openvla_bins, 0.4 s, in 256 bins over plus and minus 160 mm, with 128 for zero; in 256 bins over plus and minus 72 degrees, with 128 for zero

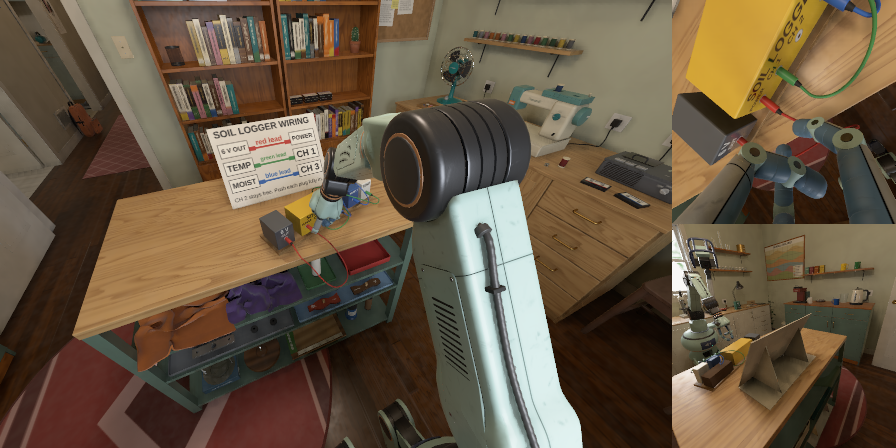R -55 -2 774, -27 52 81, 65 72 -24, 28, tips 0 28 102, 17 9 147, -17 9 146. Base. Camera 1413, 0 -75 -66

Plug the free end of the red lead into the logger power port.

154 113 77 128 128 128 50 128 128 128 128 128 128 128 128 128 128 128 128
